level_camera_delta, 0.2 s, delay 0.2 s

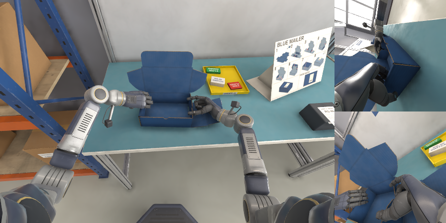R 110 536 455, -98 20 3, 3 0 100, 52, tips 24 0 125, 20 91 127, 7 43 73, -10 40 65, -22 39 58. L -120 554 474, 11 82 56, -99 9 6, 34, tips 15 -22 125, 21 -71 126, 4 -71 125, -13 -72 121, -28 -74 109. Base. Head 0 52. Camera 1509, 0 78 62, 100 0 0

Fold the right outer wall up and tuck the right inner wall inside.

R499510502498500500503t491499500i495504499m500500500r500500500l500500500 L499462490474494510502t500501500i500500500m500499500r500499500l500499500 B500500500
